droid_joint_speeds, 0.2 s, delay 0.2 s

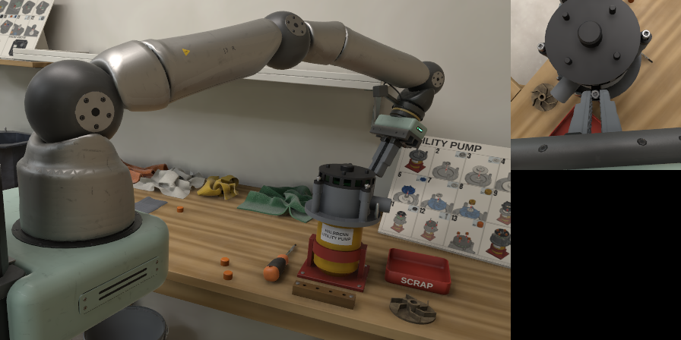R joints 14 69 -37 42 -150 -105 -2, 590 -257 232, -43 23 -87, 57 82 -6, 9. Torso joints 582. Base. Camera -325 -480 448, 84 48 -25, 51 -86 7

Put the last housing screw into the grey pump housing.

[0.00, 0.00, 0.00, 0.00, 0.00, 0.00, 0.00, 0.78, 0.000, 0.000, 0.000, 0.00]
